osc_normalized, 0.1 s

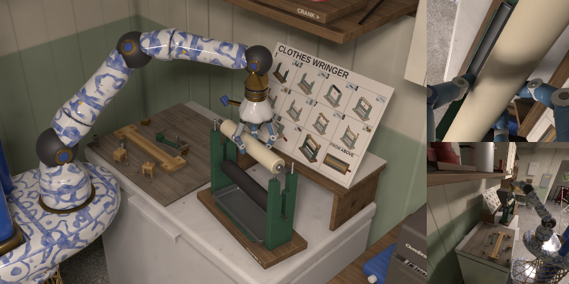R 462 -350 280, 0 0 -100, 99 -17 0, 44, tips 0 -37 147, 21 17 144, -20 18 144. Base. Camera -438 -1190 1121, 55 62 -56, 74 -67 -1

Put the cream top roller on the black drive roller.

[0.002, -0.004, -0.077, 0.005, -0.005, 0.000, 0.58, 0.000, 0.000, 0.000, 0.000, 0.000, 0.000, 0.000, 0.000, 0.000, 0.000, 0.000, 0.000]
